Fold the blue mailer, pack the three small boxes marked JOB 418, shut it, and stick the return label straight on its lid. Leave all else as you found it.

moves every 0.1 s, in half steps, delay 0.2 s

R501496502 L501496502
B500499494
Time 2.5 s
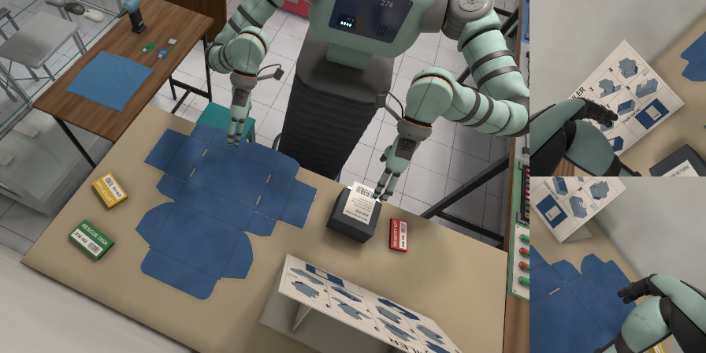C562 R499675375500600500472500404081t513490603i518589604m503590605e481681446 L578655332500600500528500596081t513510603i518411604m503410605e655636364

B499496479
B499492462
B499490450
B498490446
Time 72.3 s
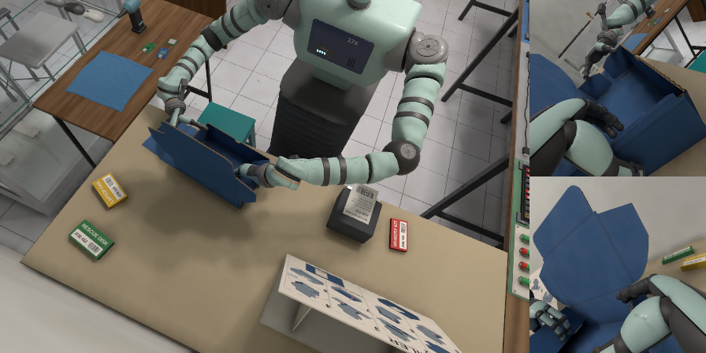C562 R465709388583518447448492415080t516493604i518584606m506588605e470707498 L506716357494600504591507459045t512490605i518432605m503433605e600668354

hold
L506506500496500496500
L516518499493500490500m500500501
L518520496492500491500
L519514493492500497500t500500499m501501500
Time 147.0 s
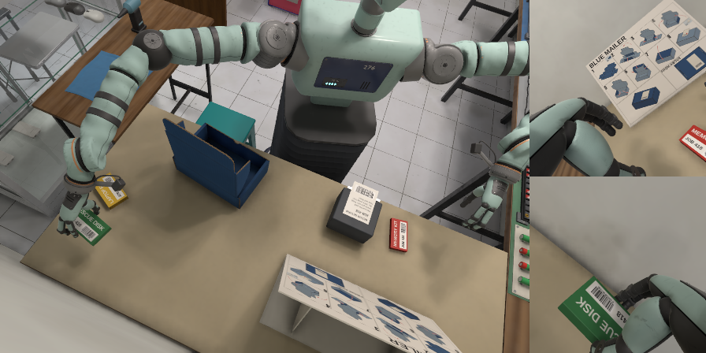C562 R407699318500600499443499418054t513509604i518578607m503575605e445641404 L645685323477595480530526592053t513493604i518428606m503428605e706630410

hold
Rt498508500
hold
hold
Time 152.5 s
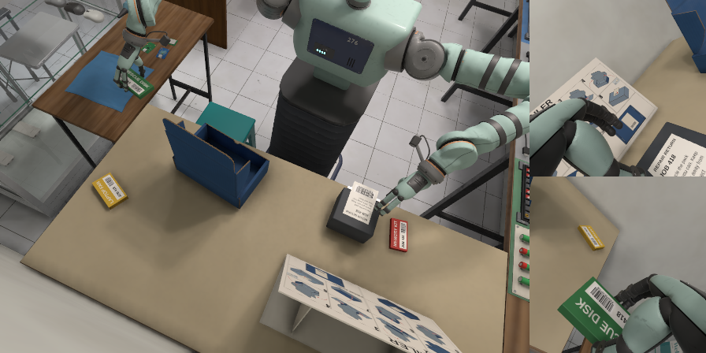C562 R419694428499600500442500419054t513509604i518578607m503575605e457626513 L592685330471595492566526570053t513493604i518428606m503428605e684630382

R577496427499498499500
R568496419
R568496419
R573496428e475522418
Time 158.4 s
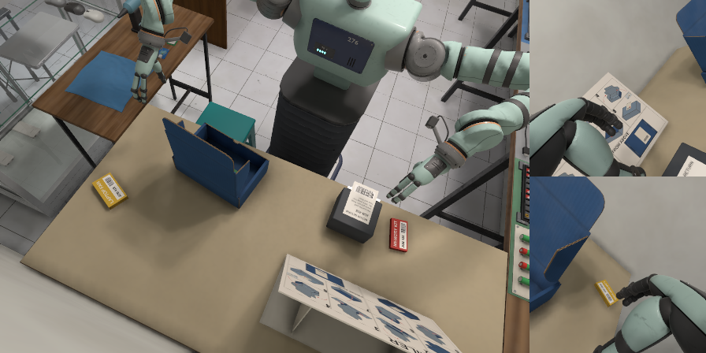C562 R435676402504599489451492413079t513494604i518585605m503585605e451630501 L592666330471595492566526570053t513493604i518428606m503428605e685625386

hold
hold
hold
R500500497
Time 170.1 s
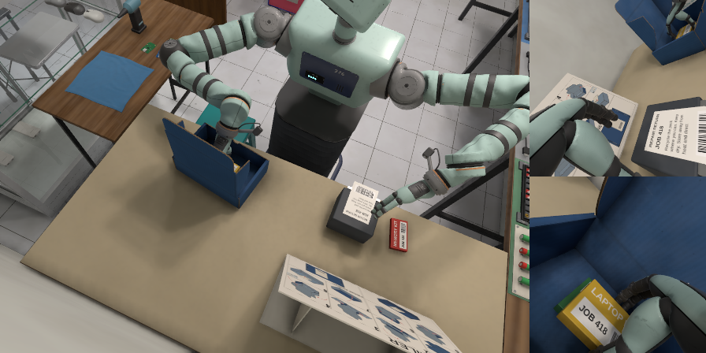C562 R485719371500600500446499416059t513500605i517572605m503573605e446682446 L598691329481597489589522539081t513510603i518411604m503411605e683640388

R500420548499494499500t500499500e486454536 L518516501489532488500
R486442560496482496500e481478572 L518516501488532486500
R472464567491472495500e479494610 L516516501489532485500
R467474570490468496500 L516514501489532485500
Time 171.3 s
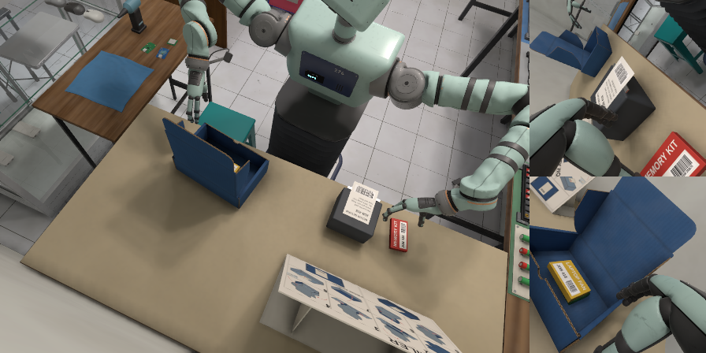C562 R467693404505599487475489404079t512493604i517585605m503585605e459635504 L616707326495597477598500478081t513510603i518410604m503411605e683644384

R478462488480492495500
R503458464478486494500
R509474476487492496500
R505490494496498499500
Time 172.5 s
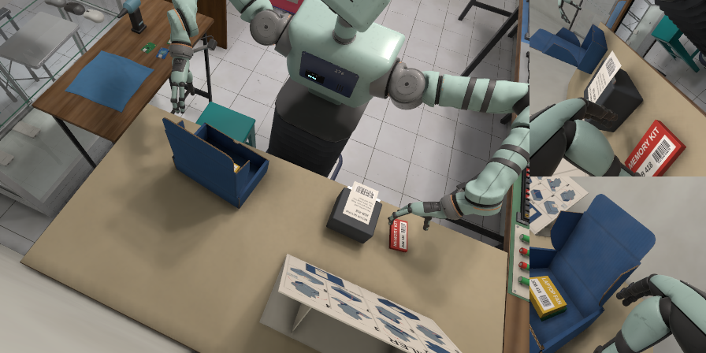C562 R460684403511595471477474406079t512493604i517585605m503585605e464634510 L620710325495597477598500478081t513510603i518410604m503411605e683644385

L496562486t500496501i500505501m500506500
L496552486t500493501i500506501
L498528493t500492501i500508501m500506500
L500516497t500494500i500506500m500506500
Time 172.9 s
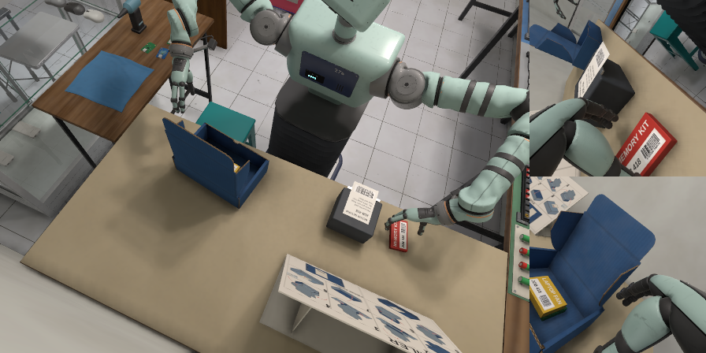C562 R460684403511595471477474406079t512493604i517585605m503585605e464634510 L619719323495597477598500478081t513508604i518414605m503415605e682646381

L500512500t500495500i500505500m500506500
L500506500t500495500i500505500m500505500
Lt500494500i500505500m500505500
Lt500494500i500505500m500505500
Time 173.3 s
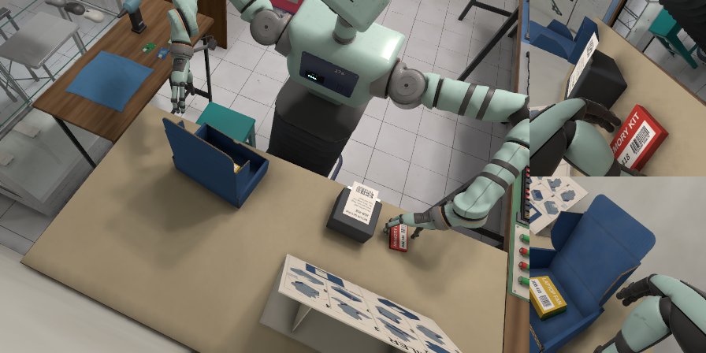C562 R460684403510595471477474406079t512493604i517585605m503585605e464634510 L619723322495597477598500478065t513500604i518422605m503422605e681649378

L500498503t500495500i500505500m500505500
Lt500495500i500505500m500505500
Lt500495500i500505500m500505500
Lt500495500i500505500m500505500
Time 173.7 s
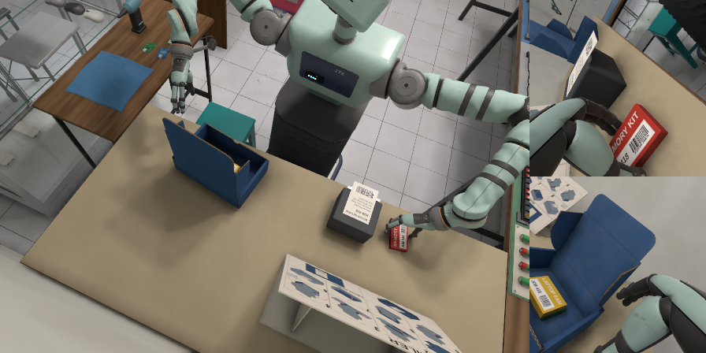C562 R460684403511595471477474406079t512493604i517585605m503585605e464634510 L619723322495597477598500478053t513493604i518428605m503428605e681649378

Lt500501500i500501500m500505500
Lt500497500i500502500m501500500
Lt500492500i500504500m500501500
Lt500487499i500506500
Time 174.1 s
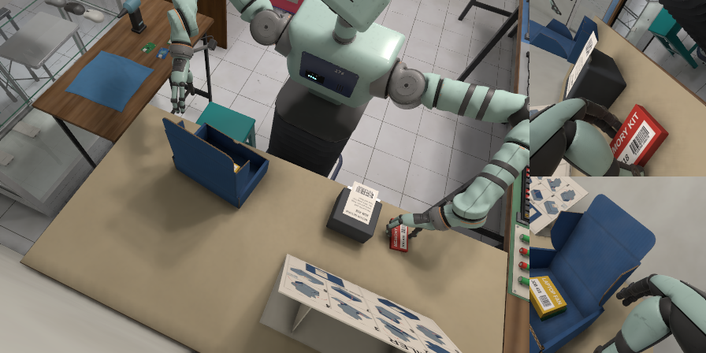C562 R460684403510595471477474406079t512493604i517585605m503585605e464634510 L619723322495597477598500478048t513492604i518431605m503432605e681649378

L501494501m500503500
L501486501t501488499i500508499m500504499
L500472503i500509499m500505499
L500450503
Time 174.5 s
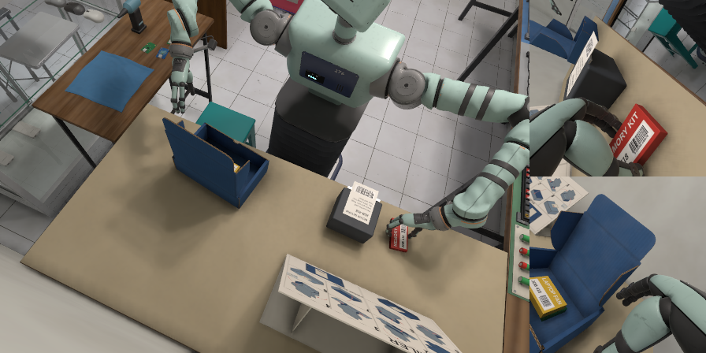C562 R460684403510595471477474406079t512493604i517585605m503585605e464634510 L619723322495597477598500478046t513489605i518432606m503431605e681649378

L500430503
L497422503
L497422503
L492424506
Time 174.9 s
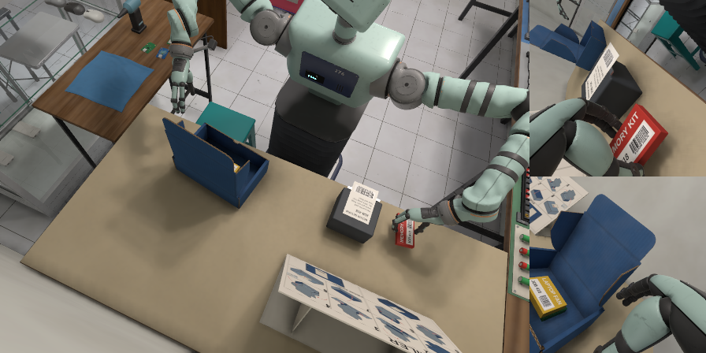C562 R460684403510595471477474406079t512493604i517585605m503585605e464634510 L619711322495597477598500478045t513490605i518432605m503432605e682646381

L489432509
L493458507
hold
L500496503
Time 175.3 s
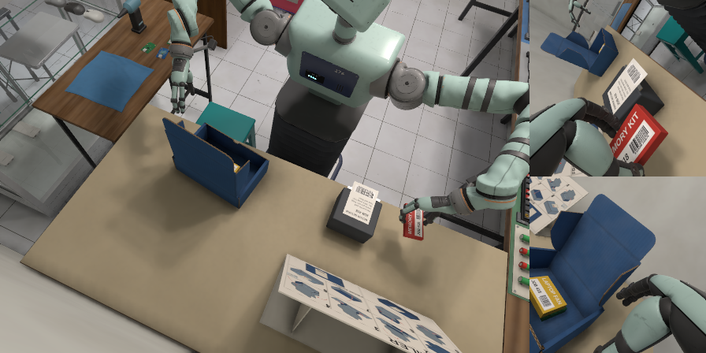C562 R460684403510595471477474406079t512493604i517585605m503585605e464634510 L617696323495597477598500478045t513490605i518432605m503432605e683643385

hold
hold
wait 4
L483496504499484501500
L463496505499470501500
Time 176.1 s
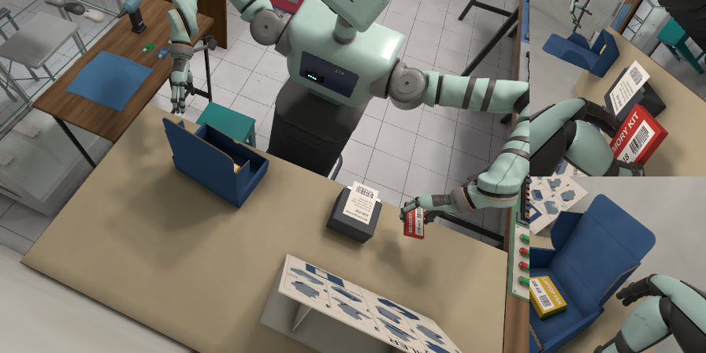C562 R460684403510595471477474406079t512493604i517585605m503585605e464634510 L617696323495597477598500478045t513490605i518432605m503432605e683643385

L456496506500464500500
L456496506500462500500
L458494505499462501500
L458494502500464500500
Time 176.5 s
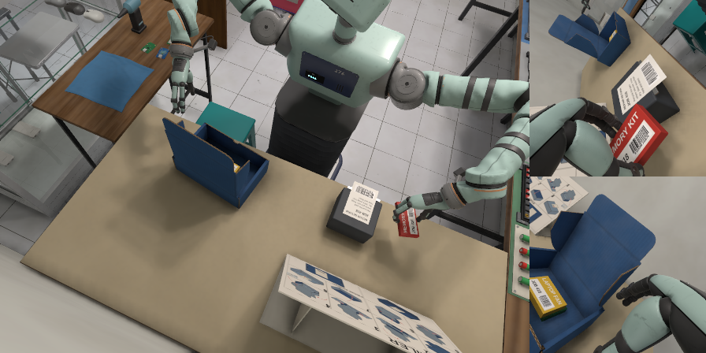C562 R460684403510595471477474406079t512493604i517585605m503585605e464634510 L611696324499597476600500497045t513490605i518432605m503432605e682643385

L450496495500464500500
L445496486500464500500
L445496483499462501500
L445496483499462501500
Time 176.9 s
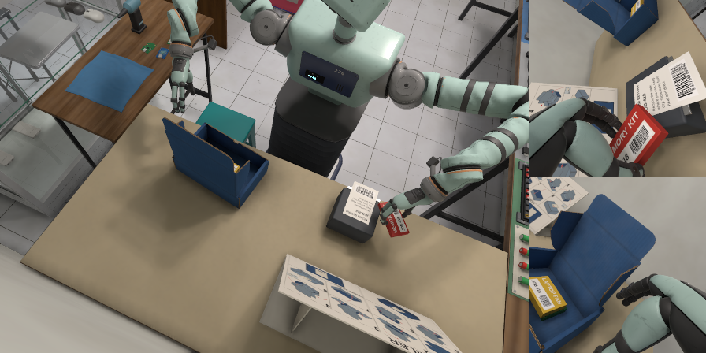C562 R460684403510595471477474406079t512493604i517585605m503585605e464634510 L601695324507597477597499525045t513490605i518432605m503432605e680645379

L447494493499462501500e459542435
L451494507499462501500e452528443
L458494535500462500500
L465496557500462500500
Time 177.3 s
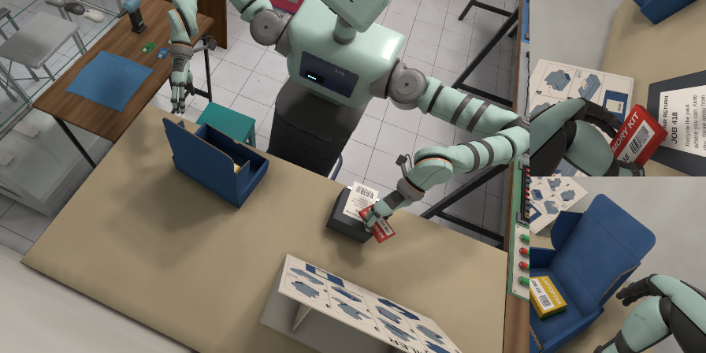C562 R460684403510595471477474406079t512493604i517585605m503585605e464634510 L589695320513597480586500551045t513490605i518432605m503432605e673655365

L468496568499462501500
L468496568499464501500
L457496556501470501500
L444496544501476501500
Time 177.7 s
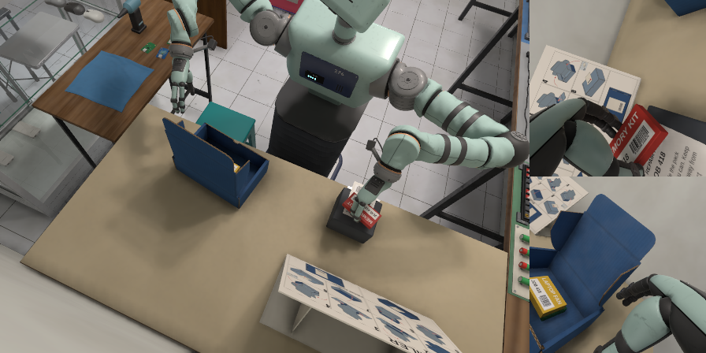C562 R460684403510595471477474406079t512493604i517585605m503585605e464634510 L580695331518597483568500573045t513490605i518432605m503432605e663657356

L421496528500486500500
L403496518
L402496527
L409498547
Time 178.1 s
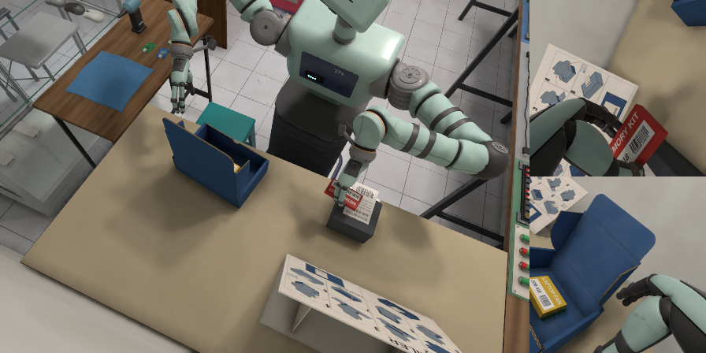C562 R460684403510595471477474406079t512493604i517585605m503585605e464634510 L567694340520597487554500584045t513490605i518432605m503432605e643656346

L423496568
L434496578
L430498571e398478518
L417498559501500501500e392492524
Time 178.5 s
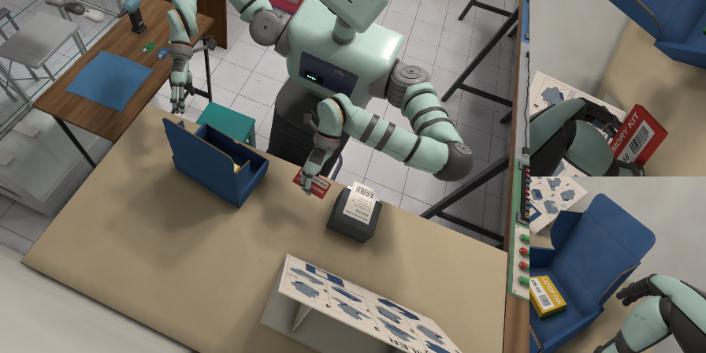C562 R459684403510595471477474406079t512493604i517585605m503585605e464634510 L547694350521597486554500584045t513490605i518432605m503432605e618651343

L410498551e398496529
L409498547e403500536
L406498541e404514540
L403498536
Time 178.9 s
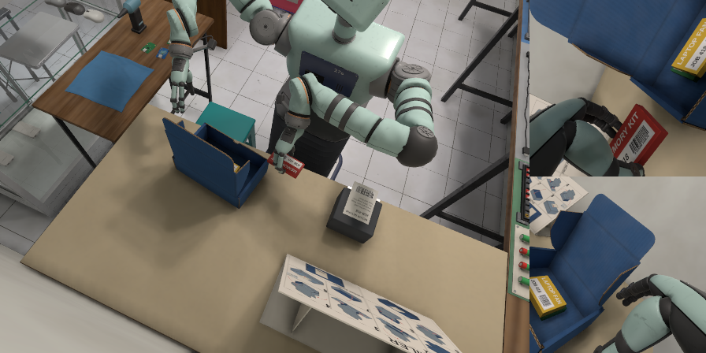C562 R459684403511595471477474406079t512493604i517585605m503585605e464633510 L529694364521597487554500584045t513490605i518432605m503432605e595646349

L402502530
L402506525
L404520505e427556547
L412538487
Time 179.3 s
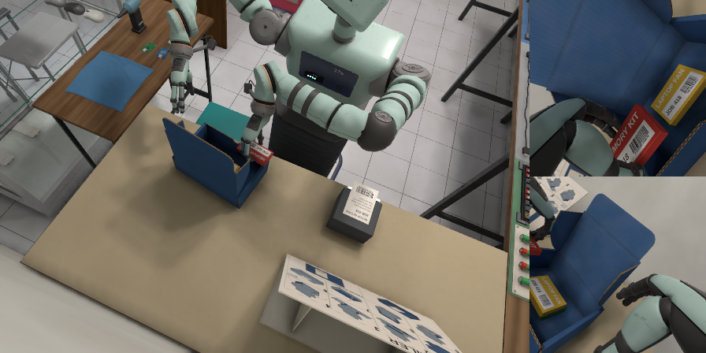C562 R459684403511595471477474406079t512493604i517585605m503585605e464633510 L506695372522597487553500585045t513490605i518432605m503432605e574648360

L434562481
L459576482
L482558490
L497532494
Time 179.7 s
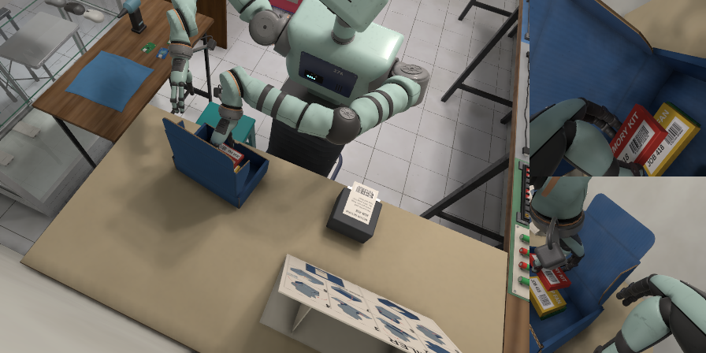C562 R459684403511595471477474406079t512493604i517585605m503585605e464634510 L487704372522597487553499585045t513490605i518432605m503432605e561660370

L503520497
L504516498
L503508500
hold
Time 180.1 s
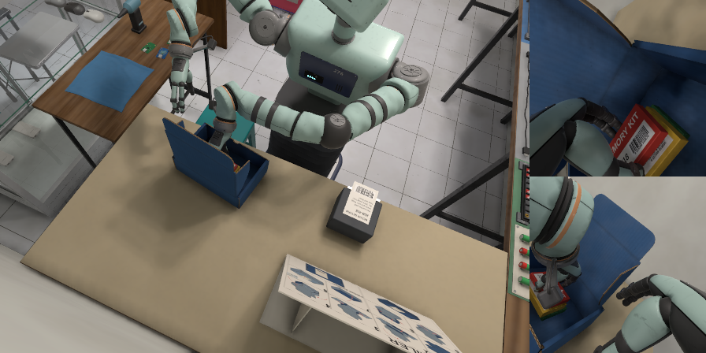C562 R460684403511595471477474406079t512493604i517585605m503585605e464633510 L484714370521597487554500584045t513490605i518432605m503432605e559667371

hold
R480510493501502484500t500497499i500503499m500503500 Lt501491499i499506499m500503499
R460524485501502469500t500496499i500504499m500504500 Lt500497500i500502500m500501500
R452528481500502465500 Lt500501500i500499500m500499500
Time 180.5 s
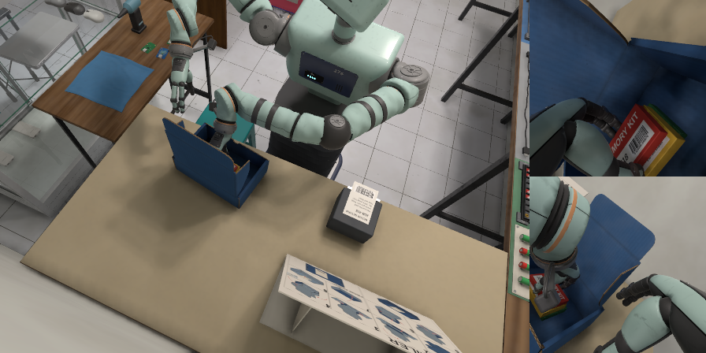C562 R459684403512595471477474406080t512493604i517585605m503585605e464634510 L484715370520597487554500584045t513490605i518432605m503432605e559668371

R452528481500502465500 Lt500501500m500499500
R454526482501504466500 Lt500501500i500498500m500498500
R460524485501504469500 Lt500502500i500497500m500497500
R477514493502502480500 Lt500505500i500494500m500494500e497482506
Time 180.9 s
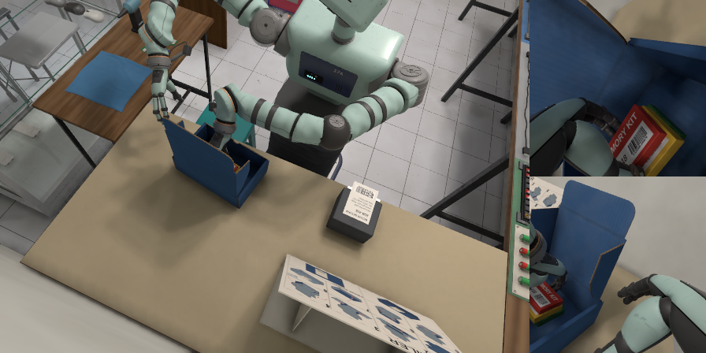C562 R449691399537588471469482406081t512489603i518589604m503589606e455643505 L484715370520597487554500584049t512492605i518431605m503431605e559668371

Lt500510500i500489500m500489500e493460510
Lt500511500i500489500m500489500e494452513
R499498501499500499500 L506486503e494458513
R488504495500502492500 L504466501e502466507
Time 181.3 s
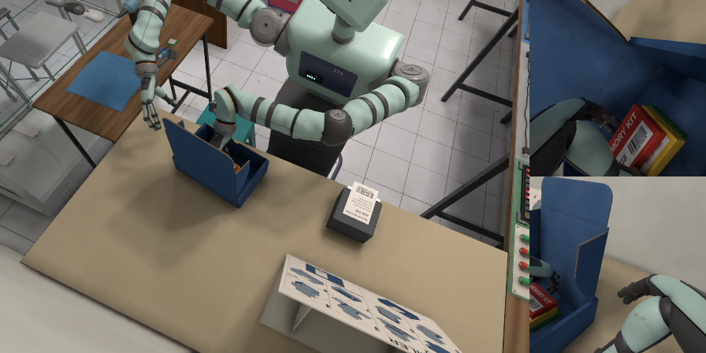C562 R444694397548583472466487407081t512489603i518589604m503589605e451648501 L484716370520597487554500584065t512499605i518422606m503422605e559663371

R481512491501502484500 L504452501500500503500
R480512490502500483500 L506448503
R477512490501502482500e479546478 L509446502500500508500
R468520487499504475500e473582479 L519436512502502521500
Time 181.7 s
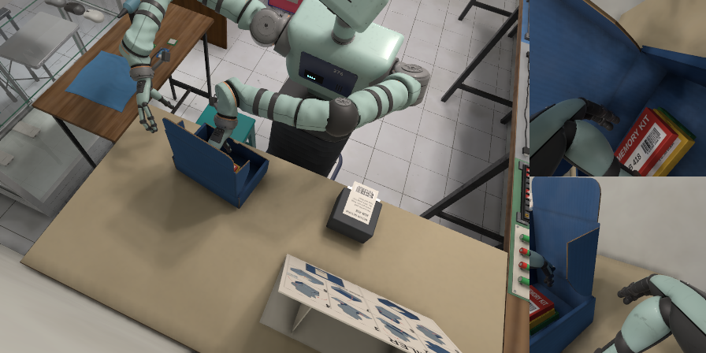C562 R441696396554579471465490407081t512489603i518589604m503589605e449650499 L484708370519597487554501584075t512505605i518417605m503417605e560655372

R463530488500502467500e470606470 L528426517502502531500
R478534483498496466500e478604461 L528422517500502533500
R503540473496488469500e486600453 L519418520499500528500
R521544468493484472500e493602445 L500408524494500519500
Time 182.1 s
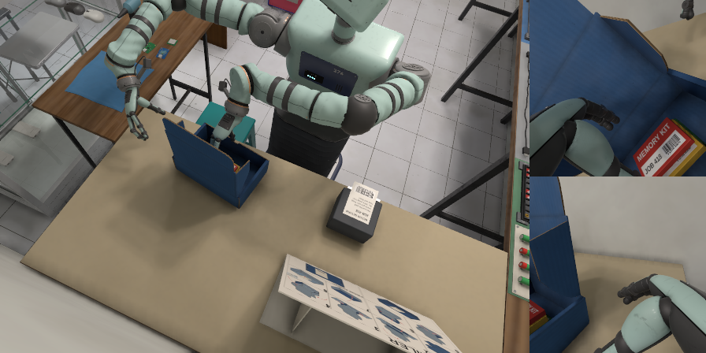C562 R434701392570566471464498407081t512489603i518589604m503589605e444665494 L488694373502599487554510584075t512505605i518417605m503417605e567646368

R531544466493480475500e503600440 L484398526491500510500
R537542466493480475500e508590434 L480396528490500508500
R548536462495484479500e515580441 L480400522489500506500
R570526458497492489500e521570462 L476406503489500506500
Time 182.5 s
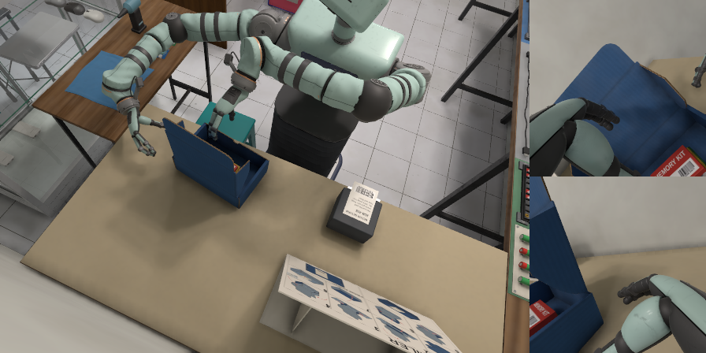C562 R439711385586548479476501403081t512489603i518589604m503589605e443687483 L486674378489598482552521583075t512505605i518417605m503417605e571635369

R577512462e520558481 L469414477490500508500
R551502482e514536494 L465426452492500506500
R523498499e507518498 L466442442493500505500
L481470464
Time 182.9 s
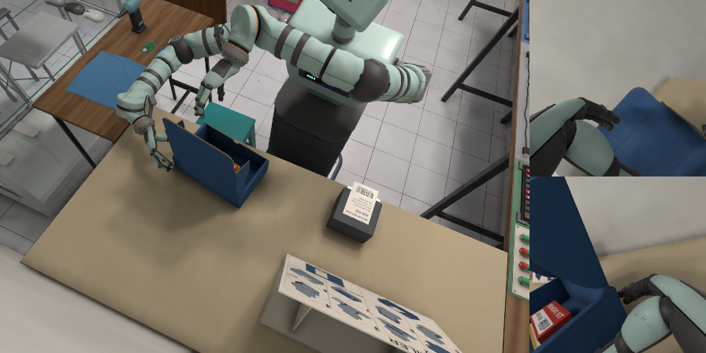C562 R453716377590540483482500402081t512489603i518589604m503589605e447702475 L479654376485596475551529581075t512505605i518417605m503417605e568628378

L495490490
hold
R504496501
L506498500499500501500
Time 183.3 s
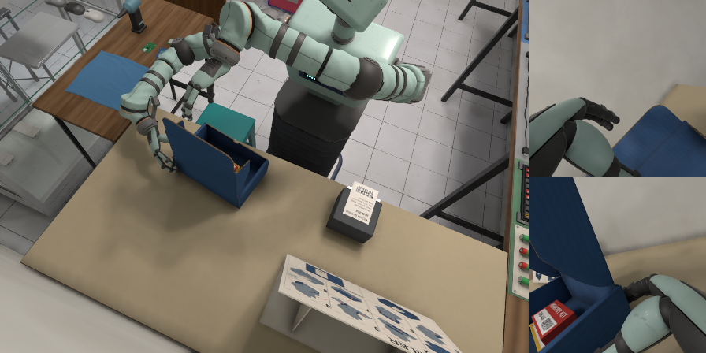C562 R454716377590540483482500402081t512489603i518589604m503589605e447704475 L475649369484595473551531580075t512505605i518417605m503417605e566630380

hold
R504496501
R506496500
hold
